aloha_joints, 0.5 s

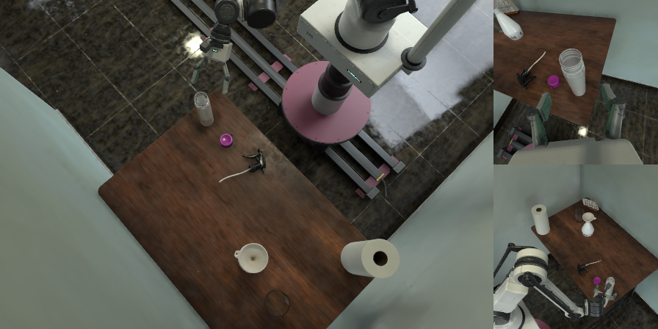R joints 36 31 160 43 71 110, 573 -196 167, 64 32 -69, 45 -89 0, 97. Torso joints 310. Camera 864 295 1287, -17 -18 -97, -74 67 1
[0.625, 0.548, 2.796, 0.744, 1.232, 1.916, 0.77, 0.310]

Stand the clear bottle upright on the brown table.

done
